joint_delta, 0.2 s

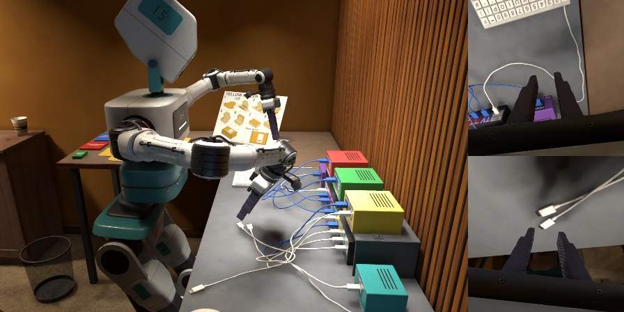R joints 94 35 -105 94 122 -84 -105, 368 -119 59, -46 19 -87, -38 -92 0, 41. L joints 119 67 -106 107 97 -87 34, 468 340 188, 21 -2 -98, 9 100 0, 30. Torso joints 312. Base. Camera 453 -1187 634, -10 94 -33, 99 10 -2

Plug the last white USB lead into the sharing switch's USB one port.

R491499498505493508502504 B500500500
